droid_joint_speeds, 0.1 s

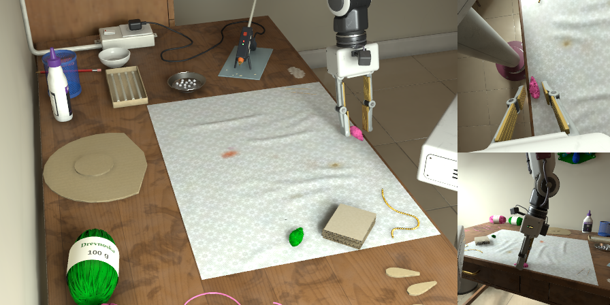R joints 4 35 131 18 28 18, 337 16 23, -21 16 -97, 63 78 -1, 42. Camera -101 1271 805, 44 -71 -55, -86 -51 -2

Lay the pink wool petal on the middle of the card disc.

[0.00, 0.00, 0.00, -0.01, 0.01, 0.01, 0.89]
